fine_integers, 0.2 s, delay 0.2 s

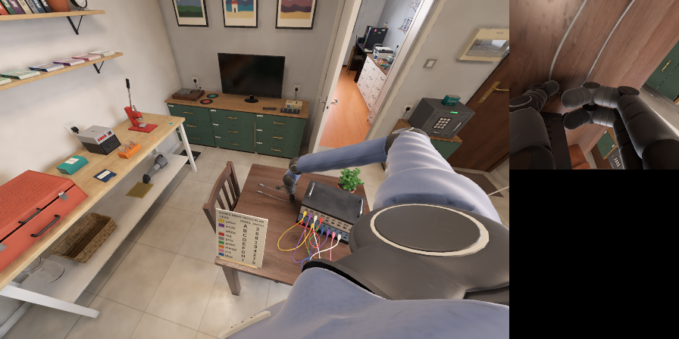R 659 -671 806, 30 -39 -87, 83 -34 44, 26, tips 0 -74 176, 15 -25 119, -15 -25 119. Base. Camera 125 -55 1738, 61 -39 -69, -54 -84 0
65910,-67051,80638,22218,14013,705,2578,0,-7365,17589,1517,-2539,11929,-1517,-2535,11926,0,0,0

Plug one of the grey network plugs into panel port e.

63210,-62827,80547,22238,14003,691,2724,0,-7508,17575,1517,-2535,11919,-1517,-2537,11966,2,4,4
